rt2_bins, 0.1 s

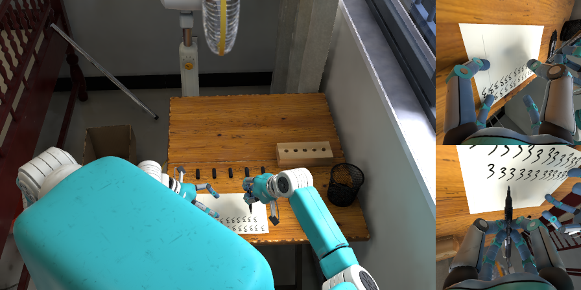R 469 74 737, 7 64 -77, -15 77 62, 11, tips 0 -12 122, 13 0 121, 0 13 122, -12 0 121. L 364 146 699, 45 -56 -70, 86 6 51, 79, tips 0 47 123, 46 0 123, 0 -45 123, -47 0 123. Base. Camera -204 -347 1773, 53 43 -73, 62 -78 0

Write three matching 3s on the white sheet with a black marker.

0 128 128 127 131 113 147 255 128 128 128 128 128 128 128 128 128 128 128 128 128 128 128 128 128 128 74 128 128 128 128 128 128 128 128 128 128 128 128 128 128 128
